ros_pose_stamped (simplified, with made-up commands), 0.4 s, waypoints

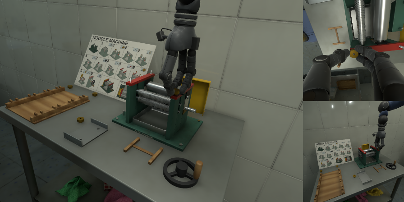R 596 -557 998, 0 0 -100, 76 -65 -1, 14, tips 0 -21 176, 15 13 178, -15 18 178. Camera 60 -483 1193, 91 -1 -42, 3 -100 8
pose: {position: {x: 0.5956, y: -0.5566, z: 0.9985}, orientation: {x: -0.908, y: -0.420, z: 0.001, w: 0.003}}
gripper: {position: 0.0143}
thumb: {thumb_x: 0.0000, thumb_y: -0.0213, thumb_z: 0.1764}
index: {index_x: 0.0152, index_y: 0.0127, index_z: 0.1781}
middle: {middle_x: -0.0152, middle_y: 0.0184, middle_z: 0.1776}

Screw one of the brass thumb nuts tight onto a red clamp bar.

pose: {position: {x: 0.5925, y: -0.5602, z: 1.0013}, orientation: {x: -0.710, y: -0.704, z: 0.000, w: 0.004}}
gripper: {position: 0.0287}
thumb: {thumb_x: 0.0000, thumb_y: -0.0270, thumb_z: 0.1763}
index: {index_x: 0.0152, index_y: 0.0262, index_z: 0.1777}
middle: {middle_x: -0.0152, middle_y: 0.0259, middle_z: 0.1776}
